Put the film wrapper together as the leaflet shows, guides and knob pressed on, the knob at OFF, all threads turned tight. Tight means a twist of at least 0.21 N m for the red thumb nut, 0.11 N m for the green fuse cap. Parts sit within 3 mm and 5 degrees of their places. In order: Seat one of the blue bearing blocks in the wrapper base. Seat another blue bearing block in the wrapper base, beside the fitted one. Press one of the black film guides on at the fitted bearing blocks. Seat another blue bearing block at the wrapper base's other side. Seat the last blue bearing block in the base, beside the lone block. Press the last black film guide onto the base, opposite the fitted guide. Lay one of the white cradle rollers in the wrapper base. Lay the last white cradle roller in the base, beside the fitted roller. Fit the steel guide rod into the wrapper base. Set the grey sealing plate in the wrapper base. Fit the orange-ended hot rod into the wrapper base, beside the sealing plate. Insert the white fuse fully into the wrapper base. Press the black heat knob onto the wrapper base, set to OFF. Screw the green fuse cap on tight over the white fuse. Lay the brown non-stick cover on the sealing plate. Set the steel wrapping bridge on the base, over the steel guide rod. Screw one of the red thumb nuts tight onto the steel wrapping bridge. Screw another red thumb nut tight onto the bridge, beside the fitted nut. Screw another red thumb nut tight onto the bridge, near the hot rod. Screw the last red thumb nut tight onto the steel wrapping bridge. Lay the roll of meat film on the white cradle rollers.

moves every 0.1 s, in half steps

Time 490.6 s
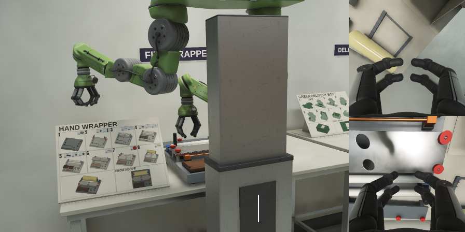C509 R517579599499600498407499464034t519475647i518525647m482524646r482475647e577542558 L396539591500600500440500420014t518515631i518485631m482485630r482515631e456498547

R556510595502474501500
R556510595503474499500
R556510597503472499500
R556510597502472501500
R556510597502472501500
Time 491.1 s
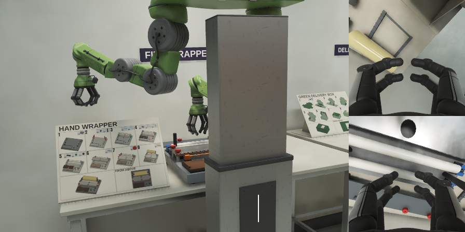C509 R532582626499600498419498442034t519475647i518525647m482524646r482475647e577541566 L396538591500600500440500420014t518515631i518485631m482485630r482515631e456498547

R556510595503474499500
R556510595503474499500
R556510597503472499500
R556510597502472501500
R556508597502472501500
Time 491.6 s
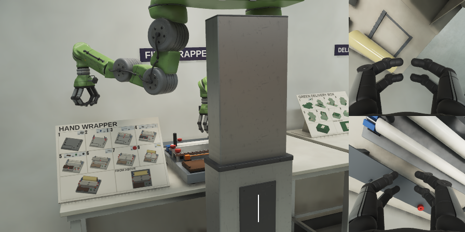C509 R545585649500600498434499425034t519475647i518525647m482524646r482475647e577537581 L396539591500600500440500420014t518515631i518485631m482485630r482515631e456498547

R554508595502474501500
R554510595504474499500
R552508590504474499500
R541506571502480501500
R527502550502486501500
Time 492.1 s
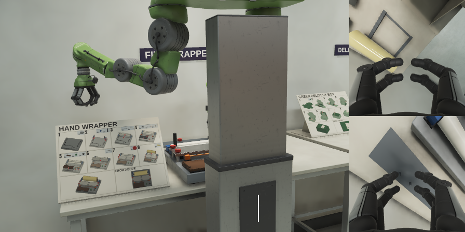C509 R559588674500600498454498411034t519474647i518525647m482524646r482475647e579529599 L396539591500600500440500420014t518515631i518485631m482485630r482515631e456498547

R515500524
hold
hold
hold
hold
